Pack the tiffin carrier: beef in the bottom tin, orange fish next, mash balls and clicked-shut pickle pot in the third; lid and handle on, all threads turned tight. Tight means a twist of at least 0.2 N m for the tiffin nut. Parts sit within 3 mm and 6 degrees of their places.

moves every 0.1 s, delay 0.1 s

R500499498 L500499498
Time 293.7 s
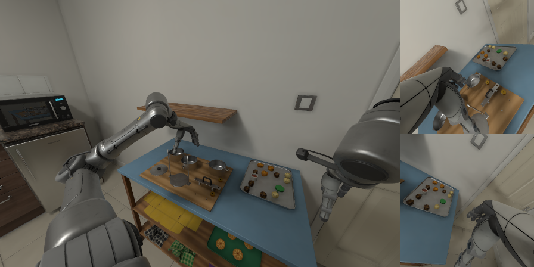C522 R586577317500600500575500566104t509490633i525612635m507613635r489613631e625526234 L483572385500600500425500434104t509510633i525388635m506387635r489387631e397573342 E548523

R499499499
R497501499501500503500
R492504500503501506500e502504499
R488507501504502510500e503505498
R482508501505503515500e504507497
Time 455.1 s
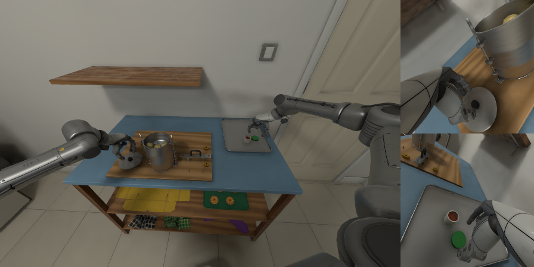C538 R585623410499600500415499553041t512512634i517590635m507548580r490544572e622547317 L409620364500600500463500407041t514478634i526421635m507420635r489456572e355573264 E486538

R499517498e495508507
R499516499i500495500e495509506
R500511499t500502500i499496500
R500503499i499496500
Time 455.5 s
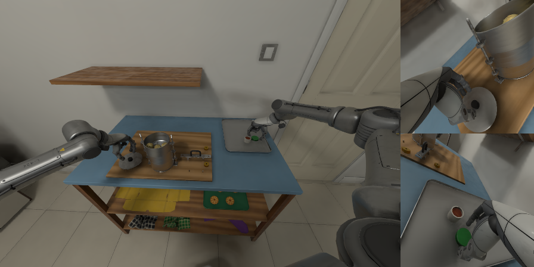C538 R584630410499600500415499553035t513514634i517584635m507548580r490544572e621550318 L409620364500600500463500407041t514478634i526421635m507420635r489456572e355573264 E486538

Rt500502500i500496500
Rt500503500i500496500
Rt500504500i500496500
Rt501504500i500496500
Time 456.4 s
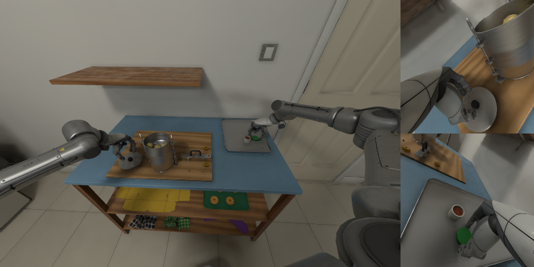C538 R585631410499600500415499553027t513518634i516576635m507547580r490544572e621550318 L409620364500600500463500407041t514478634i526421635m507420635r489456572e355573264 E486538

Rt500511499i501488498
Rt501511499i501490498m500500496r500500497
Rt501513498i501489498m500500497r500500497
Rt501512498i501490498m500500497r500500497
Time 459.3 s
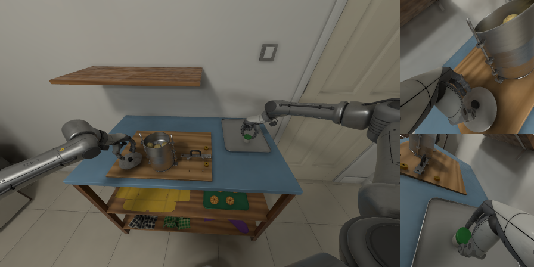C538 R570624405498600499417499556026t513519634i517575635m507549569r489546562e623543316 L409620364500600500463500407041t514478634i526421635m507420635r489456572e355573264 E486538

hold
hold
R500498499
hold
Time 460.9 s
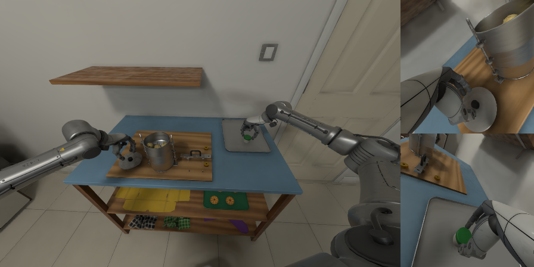C538 R570624405498600499417498556026t513519634i517575635m507549569r489546562e625571311 L409620364500600500463500407041t514478634i526421635m507420635r489456572e355573264 E486538

hold
hold
R500498499t500505499i500495499
R500497499t500502500i500498500
Rt500499500i500501500
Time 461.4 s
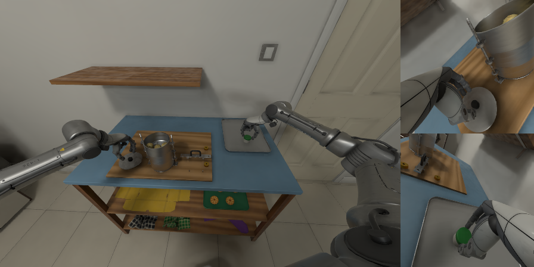C538 R570624405498600499417499556026t513519634i516575635m507549569r489546562e624574311 L409620364500600500463500407041t514478634i526421635m507420635r489456572e355573264 E486538

R499496499
R499493499t500499500i500501500
R499490499t500499500i500501500
R497489500t499496500i500504500
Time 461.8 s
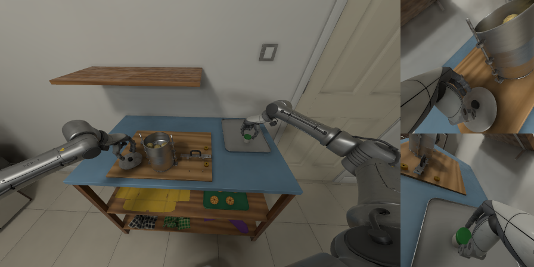C538 R570623405498600499417498556029t513518634i516577636m507549569r489546562e625573311 L409620364500600500463500407041t514478634i526421635m507420635r489456572e355573264 E486538

R492490503t499494500i500509500m500499504r500499503
R485493507501500499500t499492500i500512500m500499507r500499505
R480498509501500498500t499492500i500512500m500499508r501498507
R481503508t499495500m500500506
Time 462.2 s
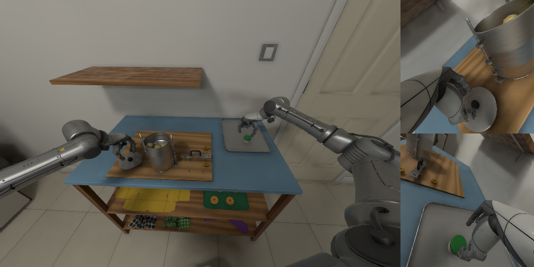C538 R566620407499600500417499556040t512511634i516587636m507547574r489545566e623573313 L409620364500600500463500407041t514478634i526421635m507420635r489456572e355573264 E486538

R487506505500500499500t500499500m499500504r500499504
R494509502t500502500
R498512499r500500502
R500514498t500501500m500500501
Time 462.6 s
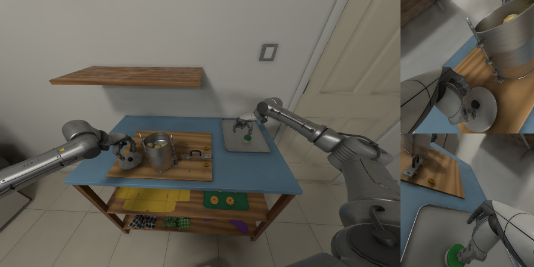C538 R561623409500600500417500556045t512508634i516592636m506547579r489544570e619575317 L409620364500600500463500407041t514478634i526421635m507420635r489456572e355573264 E486538

R500518498
R501519499
R501518499t500502501
R502511498t501503501
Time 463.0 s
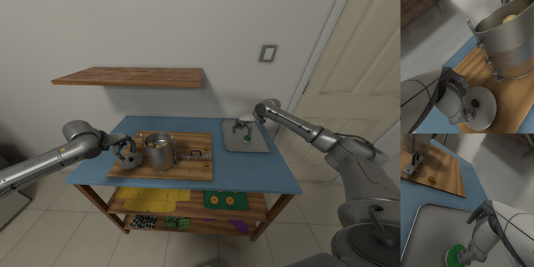C538 R562624411502600500417502556047t511507633i516592636m506547580r489544571e618576319 L409620365501600500463500407041t514478634i526421635m507420635r489456572e356573265 E486538

R502502498t501505501
R502494498
R502487497502500503500t501504500
R505485494504498500500t500502500
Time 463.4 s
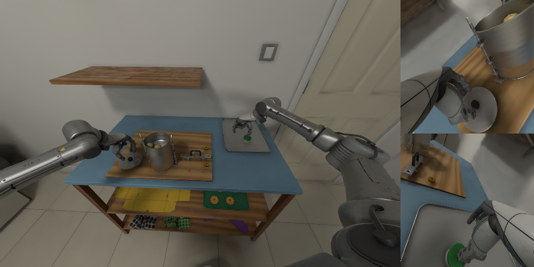C538 R561622409501600499417502556043t512510634i516592636m506547580r489544571e617575318 L409620364500600500463500407041t514478634i526421635m507420635r489456572e355573264 E486538

R509489490506496498500t500499500
R510495490509494496500
R508499491512492494500t500498500
R508501491514491492500
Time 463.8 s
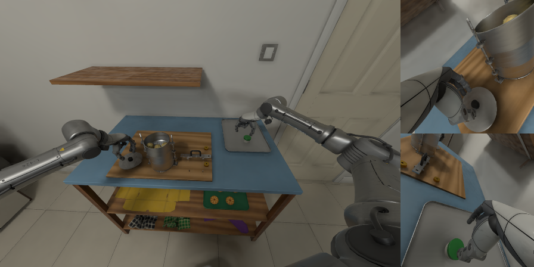C538 R564619407504600507414500552043t512511634i516592636m506547580r489544571e623573314 L409620364500600500463500407041t514478634i526421635m507420635r489456572e355573264 E486538

R508501490516490492500
R509501490514491494500
R509502491511493495500
R506502494506496497500
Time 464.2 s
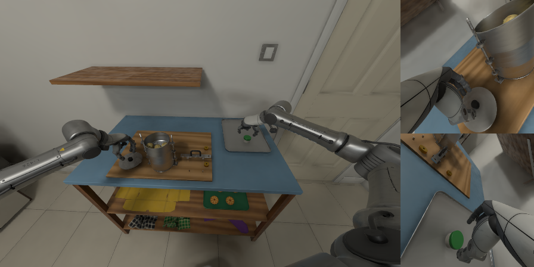C538 R569620404513594530408500539044t512510634i516592636m506547580r489544571e629572306 L409620364501600500463500407041t514478634i526421635m507420635r489456572e355573264 E486538

hold
hold
hold
hold
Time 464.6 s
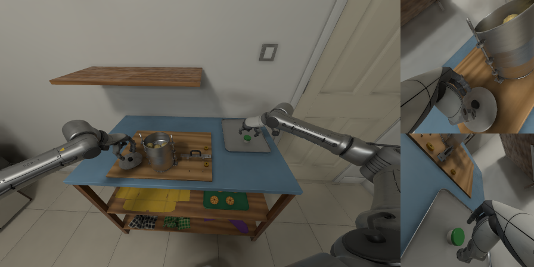C538 R570620404514593534407500537044t512510634i516592636m506547580r489544571e631572303 L409620364500600500463500407041t514478634i526421635m507420635r489456572e355573264 E486538

R500504499t500499500i500499500
R501510499t500502500i500496500
R501514499500500501500
R500514499i500496500
R500509499t500502500i500495500
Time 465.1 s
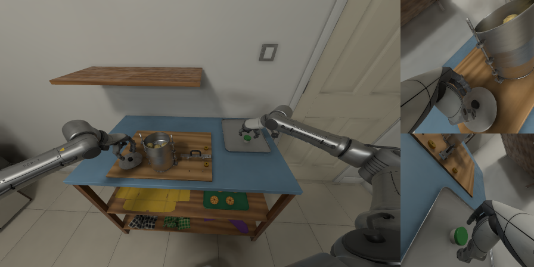C538 R570624404513593534407500537042t512511634i516589636m506547580r489544571e631574303 L409620364500600500463500407041t514478634i526421635m507420635r489456572e355573264 E486538

hold
Rt500502500i500495500
R499499498i500495500
Rt500502500i500494500
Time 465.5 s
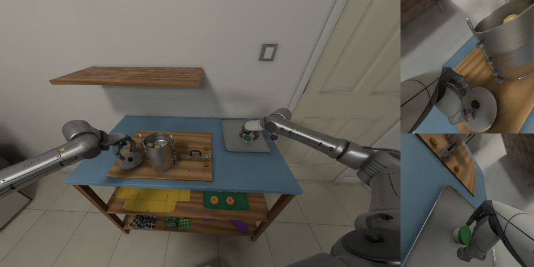C538 R570626404513593534407500537037t512512634i516584636m506547580r489544571e630575303 L409620364500600500463500407041t514478634i526421635m507420635r489456572e355573264 E486538

Rt501502500i500494500
Rt501503500i500494500
Rt501503500i500494500
Rt501504500i500494500
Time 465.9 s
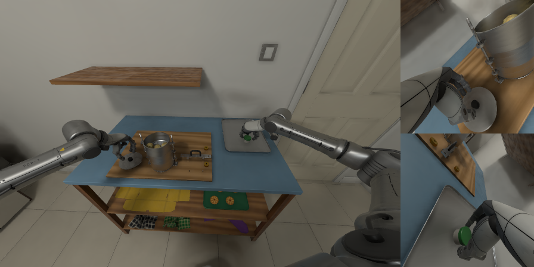C538 R570627404513593534407500537032t513515634i517578636m506547580r489544571e630576303 L409620364500600500463500407041t514478634i526421635m507420635r489456572e355573264 E486538

Rt501505500i500494500
Rt500502500i500497499
Rt500506499i500493498m500500499r500500499
R500498499t500511499i501489497m500500496r500500497
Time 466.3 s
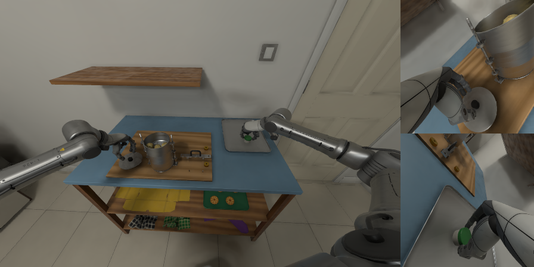C538 R570627404513593534407500537028t513517634i516574636m507547580r489544571e630575303 L409620364500600500463500407041t514478634i526421635m507420635r489456572e355573264 E486538

R500496499t501511498
R500487499t501512499i502489498m500500497r500500497
R499479499t500512499i501489498m500500497r500500497
R497474498t500512499m500500497r500500497
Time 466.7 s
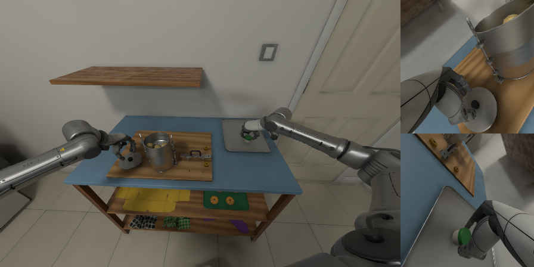C538 R570626404513593534407500537027t513517634i516573635m507547577r489544569e631575303 L409620364500600500463500407041t514478634i526421635m507420635r489456572e355573264 E486538

R492474496500498500500t501512498m500500497r500500497e499487506
R478476492500497500500t500511498m500500497r500500497e496490509
R462479487500495500500t501511498m500500497r500501497
R446481482500494500500t500511499m500500497r500501497
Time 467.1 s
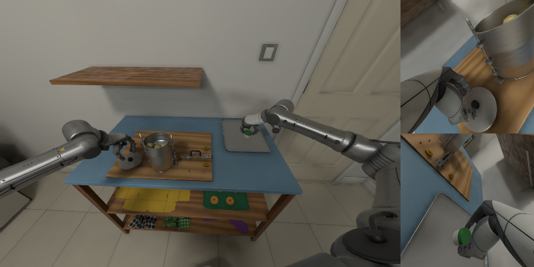C538 R566615402512593534406500535027t513518634i516573636m507548573r489544564e631569305 L409620364500600500463500407041t514478634i526421635m507420635r489456572e355573264 E486538

R437481479500493500500t500511499m500500497
R434479478500492500500t500511499m500501497r500501498
R435476478500492500500t500512498i502489497
R435475478500491500500t500512498r499501499
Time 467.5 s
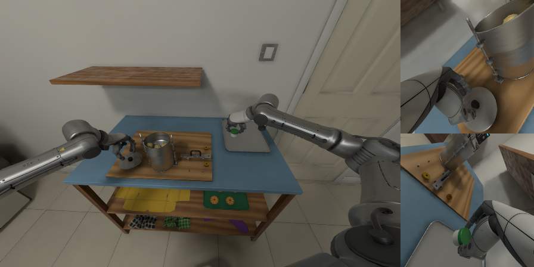C538 R545608396510593535404500527027t513517634i516573636m507548569r489545562e624571312 L409620364500600500463500407041t514478634i526421635m507420635r489456572e355573264 E486538

R435475478500491500500t500511498r499501499
R435476478500491501500t500511498
R434477478500492501500t500511499
R434477478500492501500t500512499
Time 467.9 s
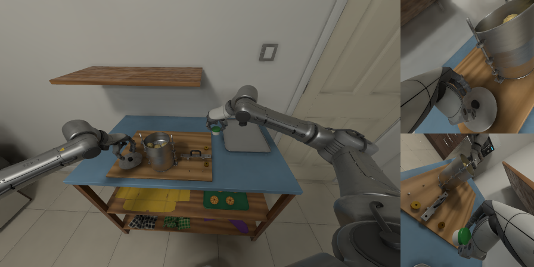C538 R515597386505593536401500514027t513517634i517572636m507549568r489546560e611572325 L409620364500600500463500407041t514478634i526421635m507420635r489456572e355573264 E486538

R435477478500491500500t500512499
R435477478500492500500t500512499
R436477478500493501500t500512499
R436478477500493501500t500512499
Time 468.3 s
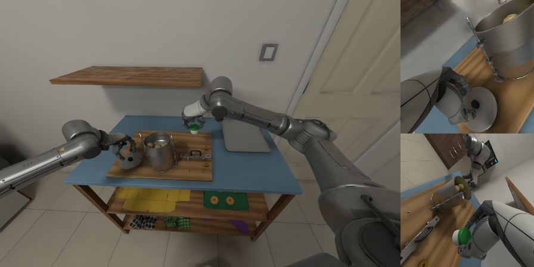C538 R487588378501593537400501502027t513517634i517572635m507549568r488547560e590570337 L409620364500600500463500407041t514478634i526421635m507420635r489456572e356573264 E486538

R436480477500494501500t500512498
R441485479500495501500t500512498
R451492482500496501500t500512498
R468501487500497501500t500512499
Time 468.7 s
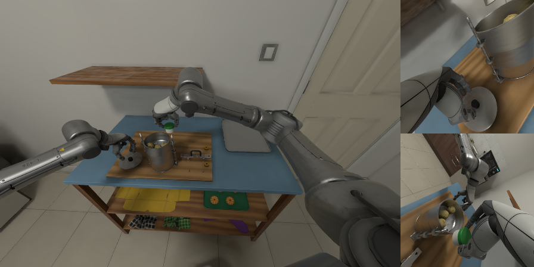C538 R464581370498593536400500494027t513517634i517572636m507549568r488547560e567565344 L409620364500600500463500407041t514478634i526421635m507420635r489456572e356573264 E486538

R483510493500497501500t500512499
R495522497t500512499
R500530499t500512498
R502530499t500512498
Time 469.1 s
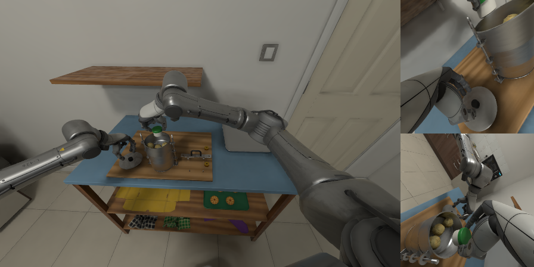C538 R451583366496593536401500490027t513517634i517572636m507549568r488547560e559568345 L409620364501600500463500407041t514478634i526421635m507420635r489456572e356573264 E486538

R501523499t500512498
R501514499t500512499
R502505499501500500500t500512499
R502499499t500512499
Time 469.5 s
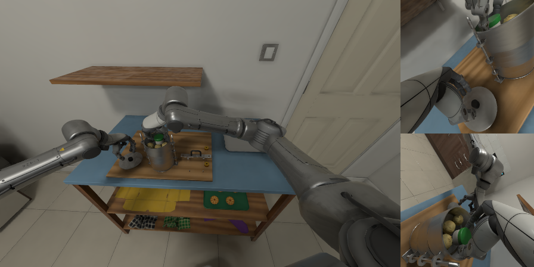C538 R451595366496593536401500490027t513517634i517572636m507549568r488547560e560575343 L409620364501600500463500407041t514478634i526421635m507420635r489456572e356573264 E486538

Rt500512498
Rt500512498
Rt500512498
Rt500512499
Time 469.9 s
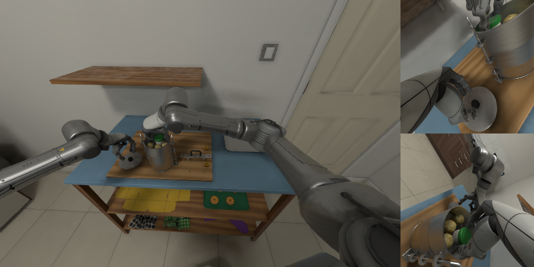C538 R451595366496593536401500490027t513517634i517572636m507549568r488547560e560575343 L409620364501600500463500407041t514478634i526421635m507420635r489456572e356573264 E486538

R502499500t500512499
Rt500512499
R502499499t500512498
Rt500512498
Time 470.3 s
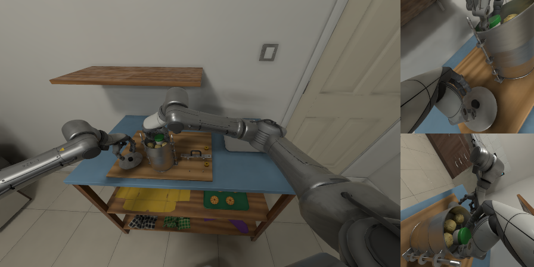C538 R451595366496593536401500490027t513517634i517572636m507549568r488547560e560575343 L409620364501600500463500407041t514478634i526421635m507420635r489456572e356573264 E486538

Rt500512498
Rt500512499
Rt500506500i501495499 L501503499t501497500i500503500m500503500
R502498499t500500501i500499500 L501510499t501495500i500504500m500504500
R501493499t500499500i500501500 L501517499i500504500m500504500
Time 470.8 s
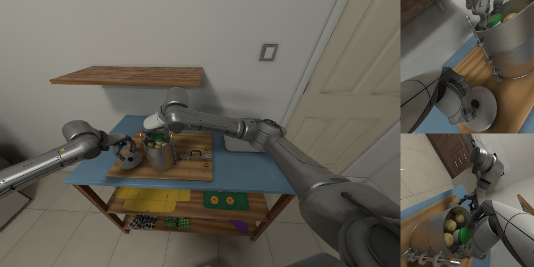C538 R451595366496593536401500490028t513516634i517573636m507549568r488547560e560575343 L409621364501600500463500407038t514476634i526422635m507422635r489456572e356573264 E486538

R501486499 L501519500t501497500i500504500m500504500
R502479500t500500499i500501500 L501515500t500497500i500504500m500504500
R503474500499502500500t500499500i500501500 L501506499i500504500m500504500
R508476501498504500500t499495500i500505500m500500501r500500501 Lt500497500i500504500m500504500
